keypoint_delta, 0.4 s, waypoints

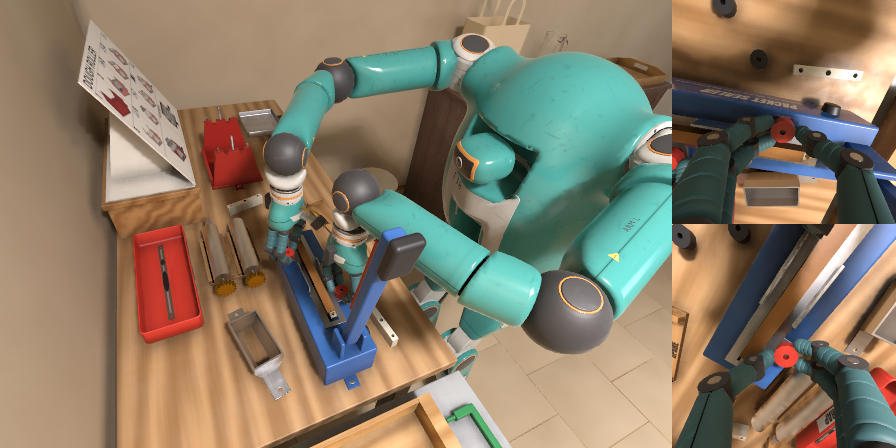R -62 558 522, 0 100 0, -45 0 -89, 19, tips 0 -18 146, 12 18 147, -12 18 146. L 50 558 425, -1 100 0, 53 0 -85, 21, tips 0 20 145, 12 -19 146, -12 -16 147. Base. Camera 654, 5 67 74, 100 -7 0

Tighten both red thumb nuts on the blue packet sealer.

R501500500501501475499500523t500518491i500486495m500486495 L499500500479500513523501488t500483494i500514496m500512495 B500500500
